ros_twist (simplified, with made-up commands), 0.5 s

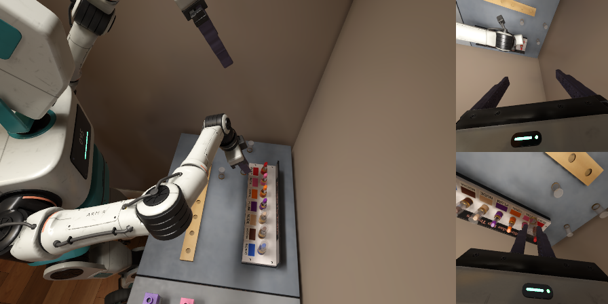R 616 -58 136, 42 -2 -91, 4 100 0, 24. L 533 39 550, 50 0 -87, 0 100 0, 128. Base. Camera 383 -514 858, 21 58 -79, 96 -28 5

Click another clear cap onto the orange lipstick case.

right_twist: {linear: {x: 0.103, y: -0.140, z: 0.024}, angular: {x: 0.00, y: 0.01, z: -0.36}}
right_gripper: {position: 0.000}
left_twist: {linear: {x: 0.000, y: 0.000, z: 0.000}, angular: {x: 0.00, y: 0.00, z: 0.00}}
left_gripper: {position: 0.128}
cmd_vel: {linear: {x: 0.000, y: 0.000}, angular: {z: 0.000}}
